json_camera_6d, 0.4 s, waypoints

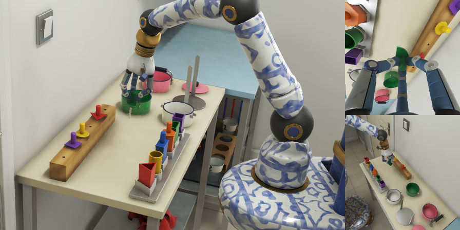R -124 -63 1685, -26 82 51, -89 -41 21, 11, tips 0 -15 145, 12 7 145, -10 5 145. Base. Camera 885, 10 -89 -44
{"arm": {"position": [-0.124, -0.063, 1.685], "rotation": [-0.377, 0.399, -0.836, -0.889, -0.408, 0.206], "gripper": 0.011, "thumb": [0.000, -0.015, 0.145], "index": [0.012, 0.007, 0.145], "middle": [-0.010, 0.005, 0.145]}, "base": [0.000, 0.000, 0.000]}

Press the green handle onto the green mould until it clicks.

{"arm": {"position": [-0.012, -0.062, 1.685], "rotation": [-0.552, 0.341, -0.761, -0.802, -0.467, 0.372], "gripper": 0.000, "thumb": [0.000, -0.004, 0.140], "index": [-0.001, -0.001, 0.137], "middle": [0.002, -0.002, 0.137]}, "base": [0.000, 0.000, 0.000]}
